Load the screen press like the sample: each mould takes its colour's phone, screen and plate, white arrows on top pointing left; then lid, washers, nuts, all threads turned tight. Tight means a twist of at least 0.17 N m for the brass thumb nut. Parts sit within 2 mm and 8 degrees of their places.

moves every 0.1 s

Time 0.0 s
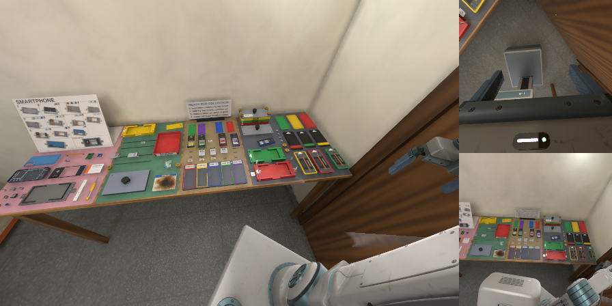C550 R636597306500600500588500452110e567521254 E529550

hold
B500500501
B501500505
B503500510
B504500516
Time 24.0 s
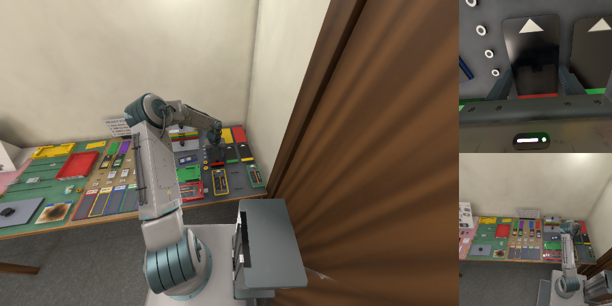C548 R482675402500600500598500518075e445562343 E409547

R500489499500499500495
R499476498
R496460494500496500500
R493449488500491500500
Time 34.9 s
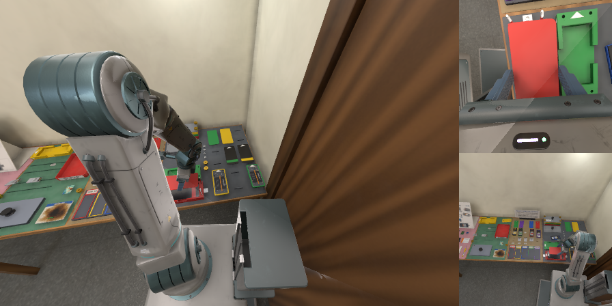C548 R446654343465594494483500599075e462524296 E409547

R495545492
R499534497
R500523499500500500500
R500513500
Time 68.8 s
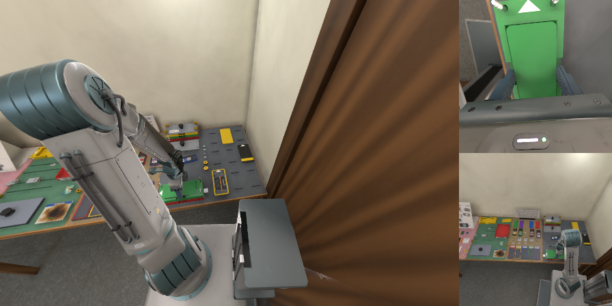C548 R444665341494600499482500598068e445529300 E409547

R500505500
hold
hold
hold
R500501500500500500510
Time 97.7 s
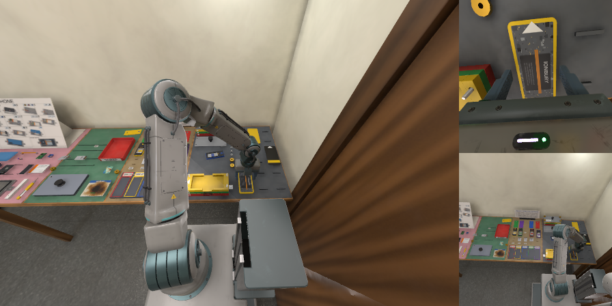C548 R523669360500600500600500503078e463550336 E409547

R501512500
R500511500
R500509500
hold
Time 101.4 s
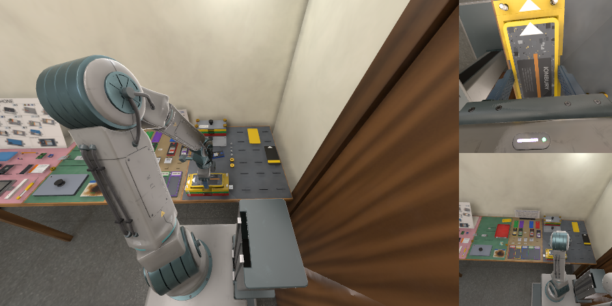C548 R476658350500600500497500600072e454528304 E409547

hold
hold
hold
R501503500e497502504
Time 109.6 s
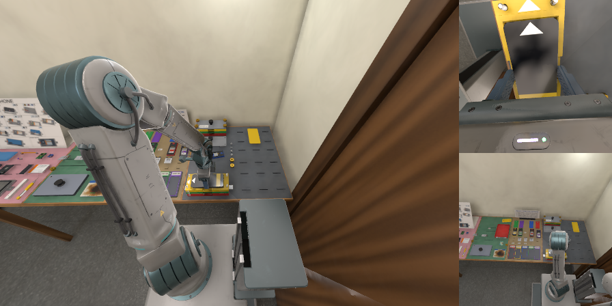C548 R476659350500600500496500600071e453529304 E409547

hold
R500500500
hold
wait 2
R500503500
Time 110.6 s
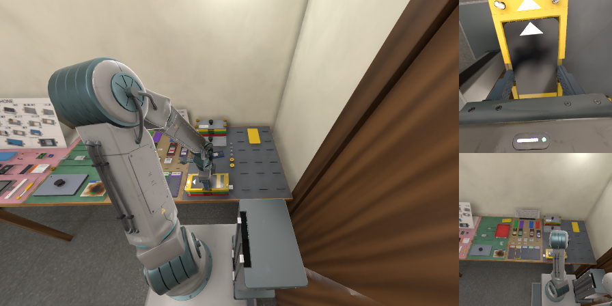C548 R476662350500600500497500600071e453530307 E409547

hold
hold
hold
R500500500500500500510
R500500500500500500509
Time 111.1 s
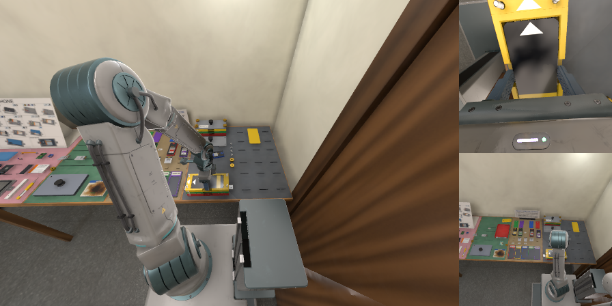C548 R476663350500600500497500600076e453530308 E409547

hold
hold
R501494501500501501500e498498497
R503484504500502501500
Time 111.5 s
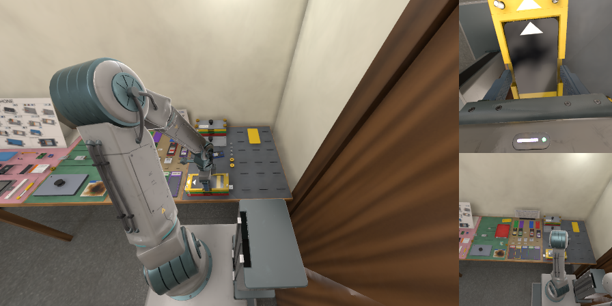C548 R476662350499600500497500600080e453530307 E409547

R511480516500508502500
R523483533500516504500
R532488547501522507497
R536493552501524507500
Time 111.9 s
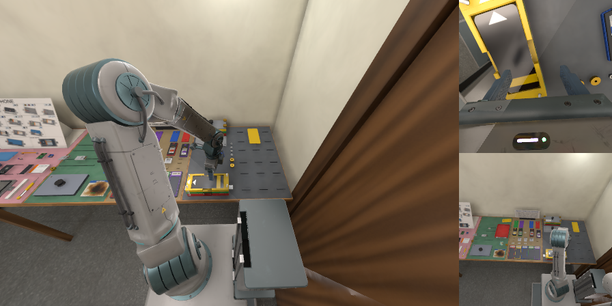C548 R483655360495600501514500599080e455532312 E409547

R536496552502525507500
R536499552503525507500
R537500553504525506500
R537500553505525506500e517528534
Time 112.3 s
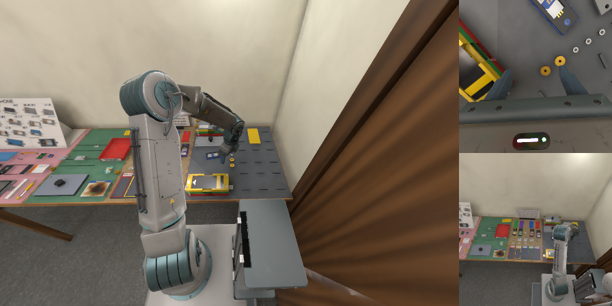C548 R500654386485599508553501585077e462543328 E409547

R537499554505526505500
R537499554505526505500
R538500554506525505500
R539500554507525504500
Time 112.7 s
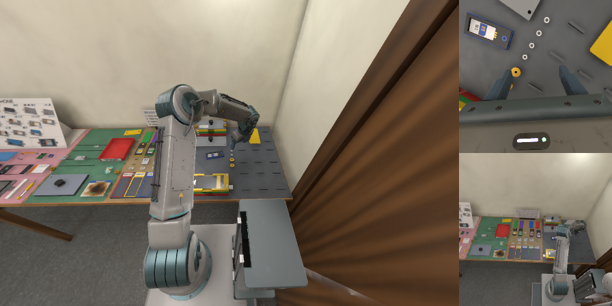C548 R516654409483596521580501560077e471556341 E409547

R538500554507525503500
R538502554507526502500
R538506553508525502500
R537512551508524502500
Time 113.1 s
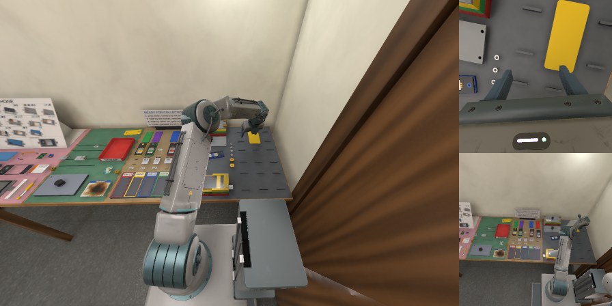C548 R532655432490593535596500526077e482571350 E409547

R532518543507520501500
R524523532505515500500
R514522520503510499500
R506518510502505499500
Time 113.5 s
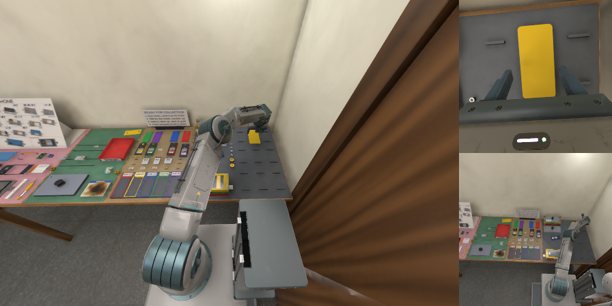C548 R543663445497591542600501505077e490588355 E409547

R502511503
R501505500
hold
hold
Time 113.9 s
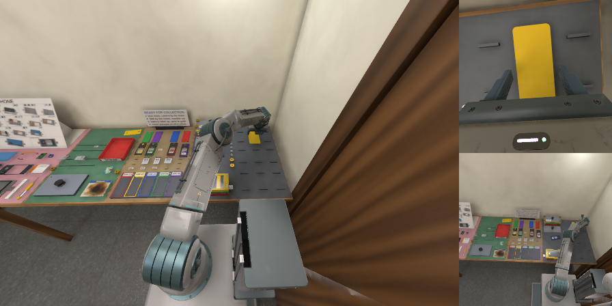C548 R544667447499590543600500502077e490590356 E409547

hold
R499504505
R498509509500499500500
R499512508
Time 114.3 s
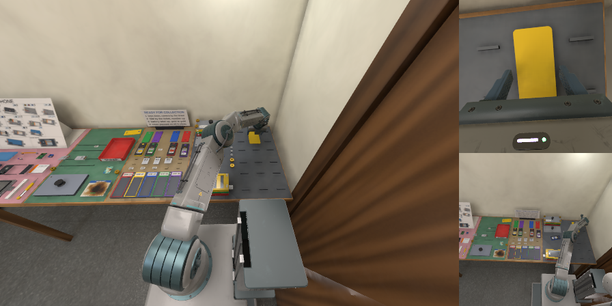C548 R543670449499590543600500503077e491593356 E409547

R499511504
R499510502e500510502
R500509501e498508501
R500505500
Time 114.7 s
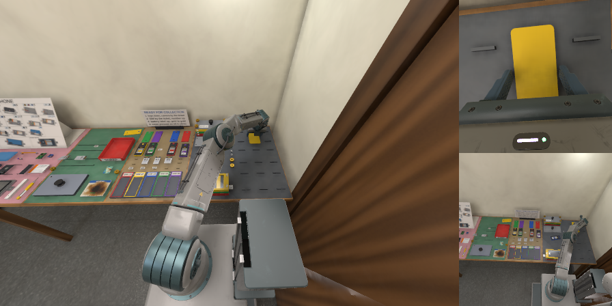C548 R543673450499590543600500503077e492597357 E409547

hold
R500500500
hold
R500500500500500500489
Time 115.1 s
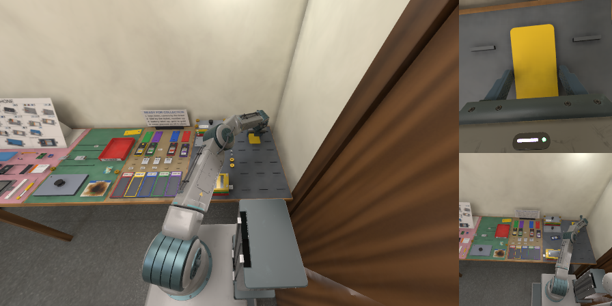C548 R543674450499590543600500503077e492597357 E409547

hold
hold
hold
R500498500
R499488499500499500494
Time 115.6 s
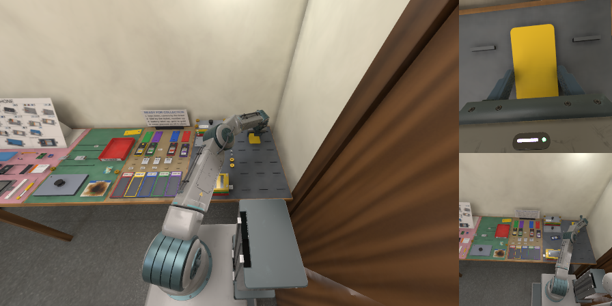C548 R543673450498590543600500503071e492597357 E409547

R498475497
R494459492500496500500
R489449484500493500500
R481449472500487500500
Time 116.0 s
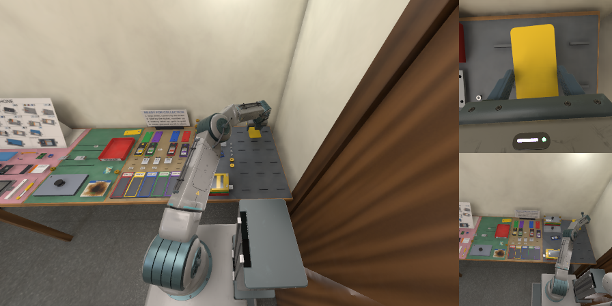C548 R540655445495590544599500511071e489584354 E409547

R473458462500482500500e477444480
R466471454500479500500e477447477
R462483449499477500500e480451474
R461492446499475500500e485457472
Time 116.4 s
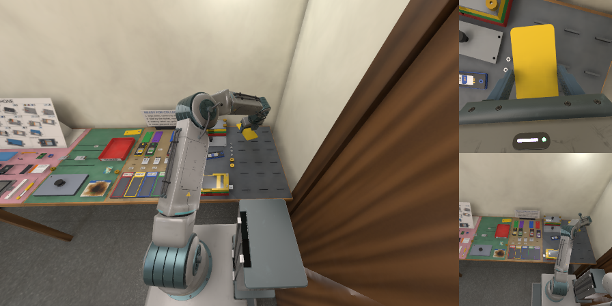C548 R525644425482590540591499542071e479561344 E409547

R462497445499474500500e488463472
R461500444499474500500e490467472
R461500444499474500500e490470472
R462500444499474500500
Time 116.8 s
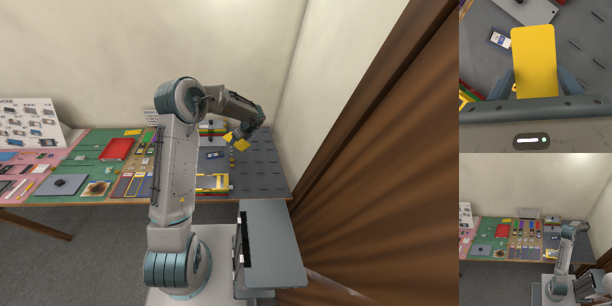C548 R509643401469590530569499572071e474546332 E409547

R462501444499474500500
R462501444499474500500
R462501443500475500500
R463503443500475500500
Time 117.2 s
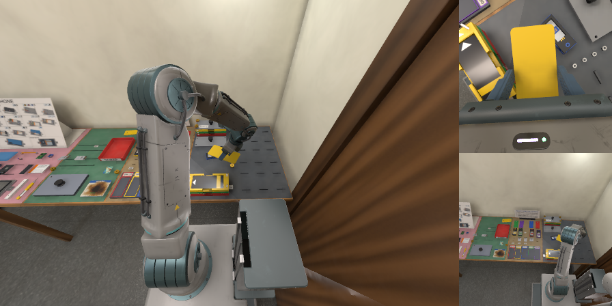C548 R493644377460590517538499593071e471535319 E409547

R464505444499474500500
R466511447499475500500
R468517451499478500500
R476524462499483500500
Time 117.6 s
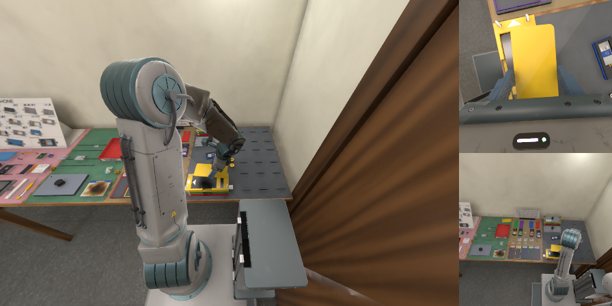C548 R479649355456590502505500600071e469530309 E409547

R484527475500488500500
R493524487500494500500
R498516495
R500508499
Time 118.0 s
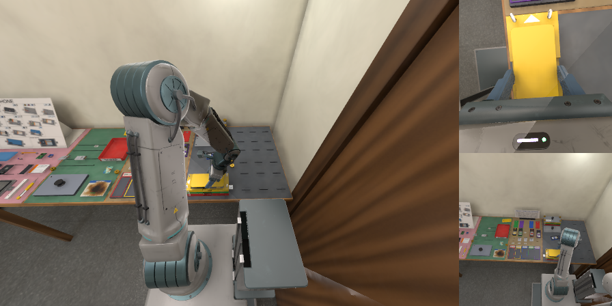C548 R476658350456590499497500600071e470532313 E409547

hold
hold
R500500500
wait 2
R499503500
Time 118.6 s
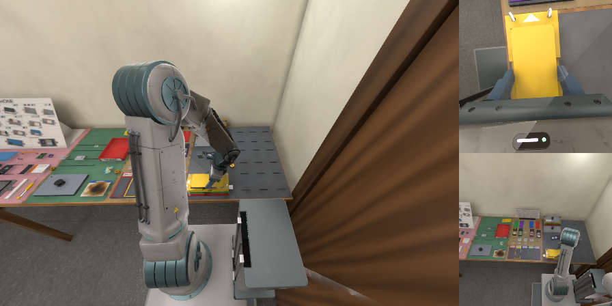C548 R476658350456590499497500600071e470532314 E409547

R499506499
R499507500
R500505500
R500503500
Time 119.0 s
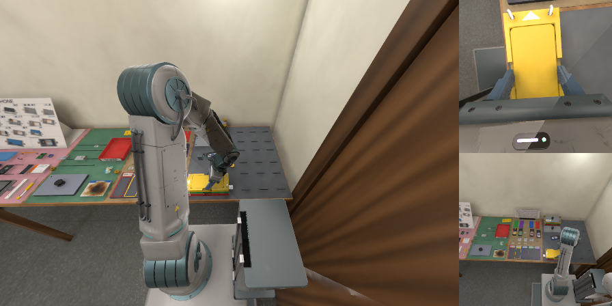C548 R476661350456590499497500600071e470533316 E409547

hold
hold
hold
R501500500500500500510
R501500500500500500509
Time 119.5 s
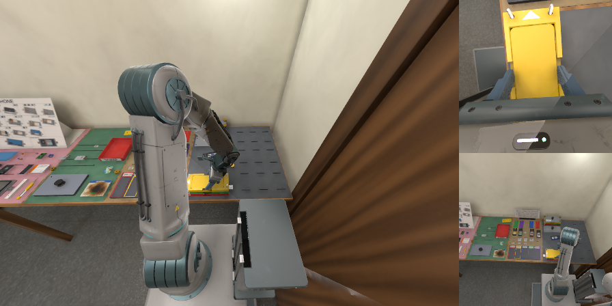C548 R476661350456590499497500600081e470534316 E409547

R500500500
hold
R500494502500501499500
R500483505500503499500
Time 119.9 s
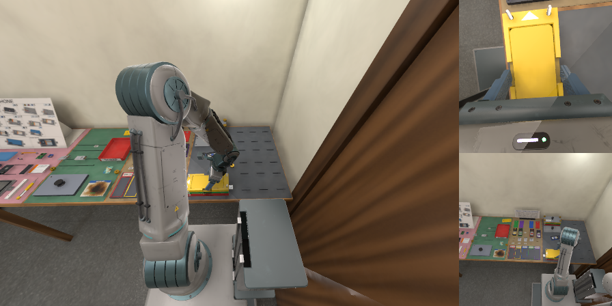C548 R476659351457590499498500600080e470533315 E409547

R499477518500509498500
R498477539499519495500
R497482555498528492461e478500500
R497489561497531491500
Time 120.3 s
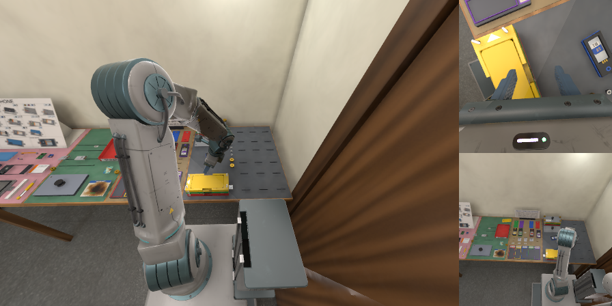C548 R475651368467594510529500596048e464531311 E409547

R497495561497532492500
R498499562496533492500
R498500561495533493500
R497501561494533493500
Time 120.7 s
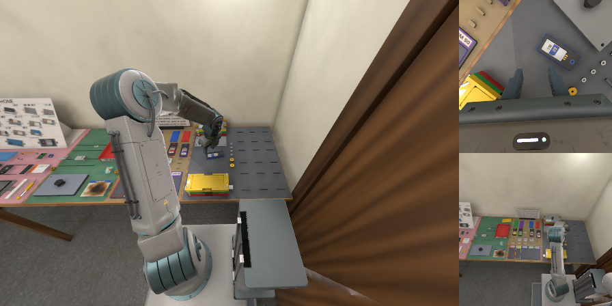C548 R474650395484598515570501572041e452539322 E409547

R498502560493533494500e465542538
R498504559492533495500
R497506558492532496500
R497509556492531497500
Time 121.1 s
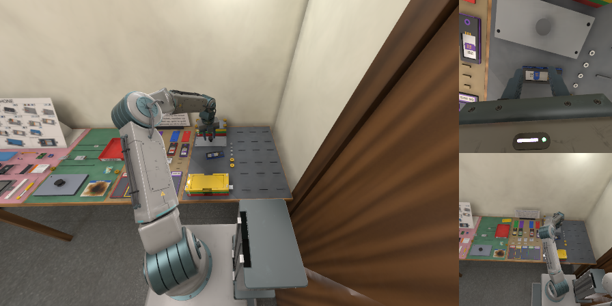C548 R473651417496600508593501537041e440559339 E409547

R497514549493528498500
R498520538495522499500
R500520524497515500500
R500517512
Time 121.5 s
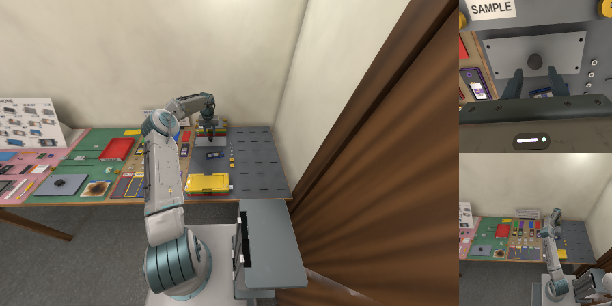C548 R471659434500600500600500503041e444580352 E409547

R500511504500503500500
hold
R501501500
hold
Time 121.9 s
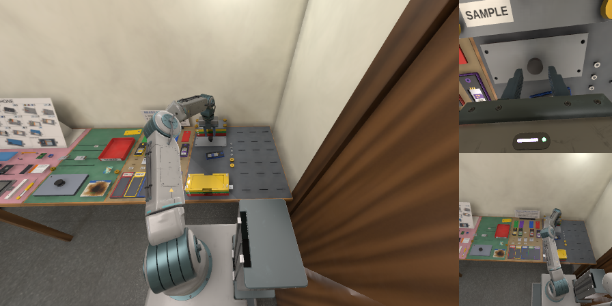C548 R471661435500600500600500502041e445583354 E409547

hold
hold
R499505500500499501500
R499510500500498501500
R500513500
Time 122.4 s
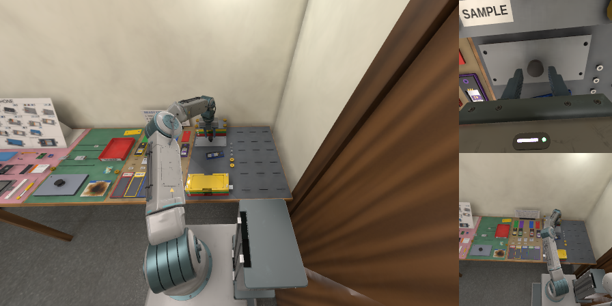C548 R471663435500600500600500504041e445583354 E409547

R500513500
R500512499
R500510500
R500506500
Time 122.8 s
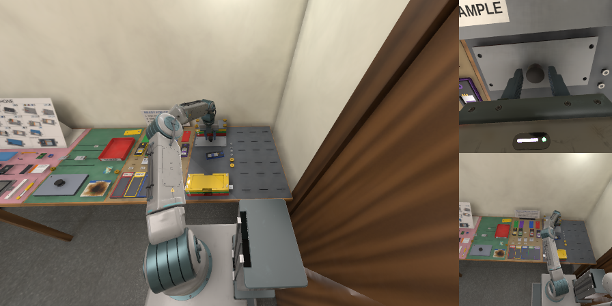C548 R471669435500600500600500504041e445586355 E409547

hold
hold
hold
R500500500500500500481
hold
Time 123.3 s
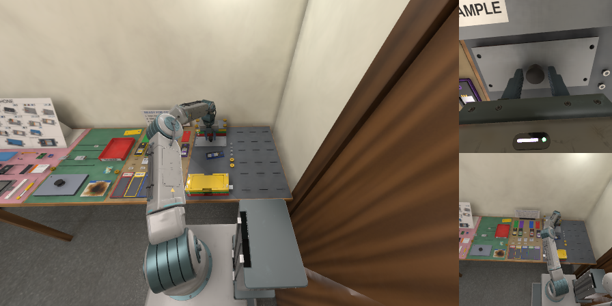C548 R471669435499600500600501504029e445586355 E409547

hold
hold
R500494499
R500483499500500500504e495494496
R500469492e493481491
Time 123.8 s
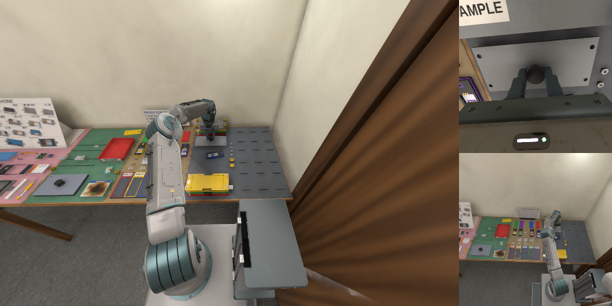C548 R471667434499600500600501504029e444585354 E409547

R500457480e488465482
R502455466
R502464454500500499500
R503476445
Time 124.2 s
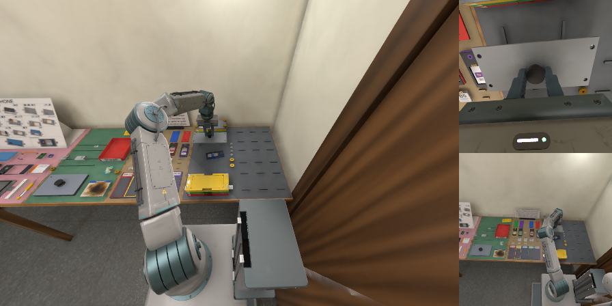C548 R472651424499600500600501504029e438567344 E409547

R502485440
R503492438
R503497438e490466462
R504499438e493469462
